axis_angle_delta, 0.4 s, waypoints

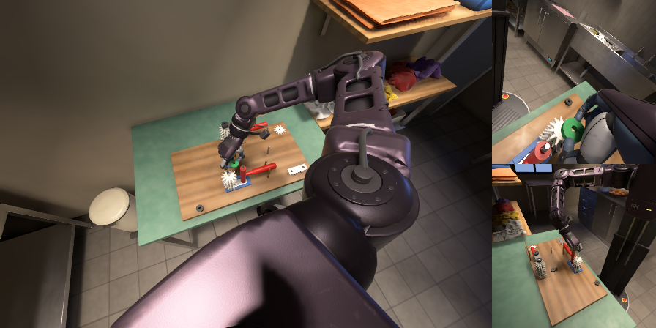R 349 -194 174, -17 0 -99, 3 100 -1, 16, tips 14 20 90, 14 58 92, 5 38 53, -8 35 48, -18 35 44. Base. Head -39 62. Camera 101 -45 711, 37 -30 -88, -64 -77 0

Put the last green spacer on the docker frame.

position: 0.2 2.9 -1.3; rotation: 0.02 0.01 1.00 16.2; gripper: 0.0; thumb: 0.0 0.2 -0.1; index: 0.1 -0.5 -0.2; middle: 0.0 0.0 0.1; ring: 0.0 0.0 0.0; little: 0.0 0.0 0.0
base: 0.0 0.0 0.0
